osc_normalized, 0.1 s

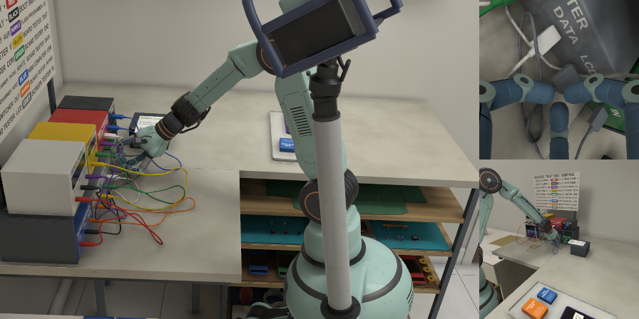R 539 -14 894, 65 26 -71, 62 -72 30, 11, tips 0 -14 132, 12 6 132, -11 7 132. Base. Camera -117 1117 1683, 24 -83 -51, -95 -31 6

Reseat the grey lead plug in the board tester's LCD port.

[0.012, -0.002, -0.020, -0.012, 0.016, 0.000, 0.83, 0.000, 0.000, 0.000, 0.000, 0.000, 0.000, 0.000, 0.000, 0.000, 0.000, 0.000, 0.000]
